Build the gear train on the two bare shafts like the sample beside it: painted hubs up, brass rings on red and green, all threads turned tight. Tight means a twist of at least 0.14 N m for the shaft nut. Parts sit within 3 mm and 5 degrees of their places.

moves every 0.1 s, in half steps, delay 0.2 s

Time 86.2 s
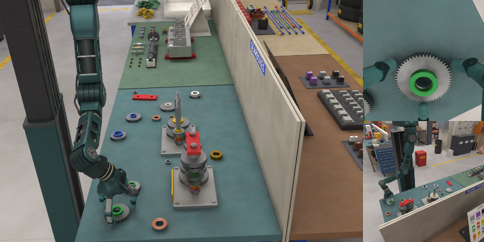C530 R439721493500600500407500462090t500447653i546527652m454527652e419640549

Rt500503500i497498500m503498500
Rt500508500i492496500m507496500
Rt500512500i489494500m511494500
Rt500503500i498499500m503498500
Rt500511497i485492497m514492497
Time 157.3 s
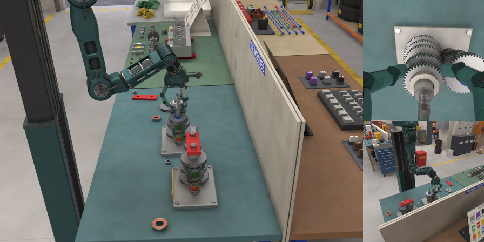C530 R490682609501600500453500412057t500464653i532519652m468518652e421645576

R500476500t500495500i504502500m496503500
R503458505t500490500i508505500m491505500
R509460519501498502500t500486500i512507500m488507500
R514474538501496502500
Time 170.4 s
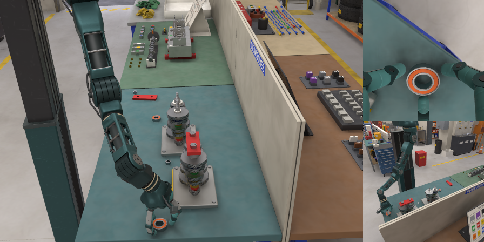C530 R474721479500600500401500490060t500462652i533519652m467519652e436629530

Rt500505500i496497500m504498500
Rt500510500i491495500m509495500
Rt500511500i490494500m510494500
Rt500504500i497498500m503498500
Rt500503498i495497498m504497498
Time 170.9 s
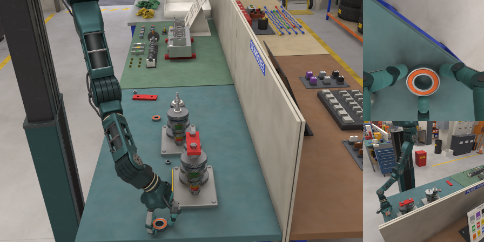C530 R474721479500600500401500490048t500468652i528516652m472516652e436629530

Rt500509496i487493494m512493494
Rt500515494i481489491m519489491
hold
hold
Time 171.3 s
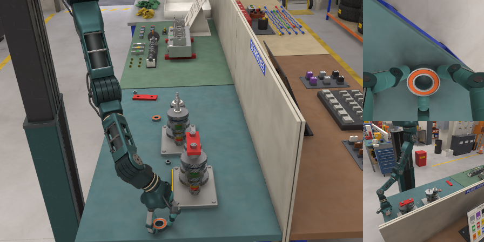C530 R474721479500600500401500490045t500469652i526515652m473515652e436629530

hold
hold
hold
R501498498
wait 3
R504484501500498500500
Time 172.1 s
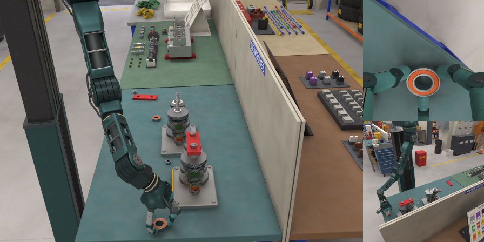C530 R474721479500600500401500490044t500470652i526515652m474515651e436629529

R508468500
R513450506500494500500
R519432512502490499500
R522418523502486499500
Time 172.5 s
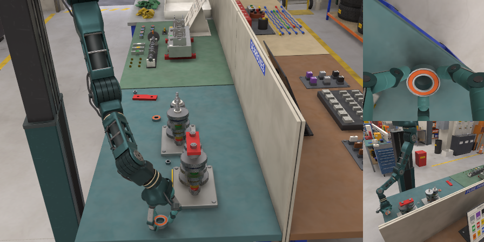C530 R476714479500600500401500487044t500470652i526515652m474515651e435632533

R526408531502484501500
R526400537501482502500
R529396542501482502500
R533396543499484502500
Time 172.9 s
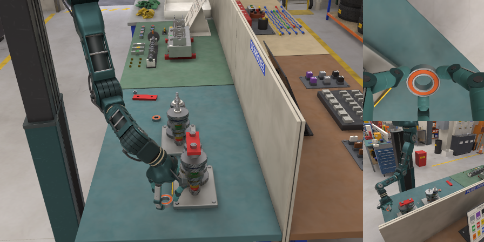C530 R481695485500600501403500476044t500470652i526515652m474515651e435635540

R539398545499484502500
R548404548500484500500
R555412552501484498500
R560428564501484498500
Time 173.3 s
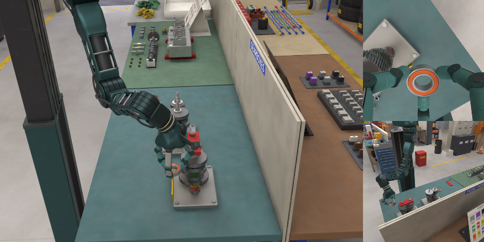C530 R490673495499600500407499464044t500470652i526515652m474515651e439635542

R560446577500484500500
R555470594500484500500
R548488604502484501500i483489492m517489493
R537500612501484502500
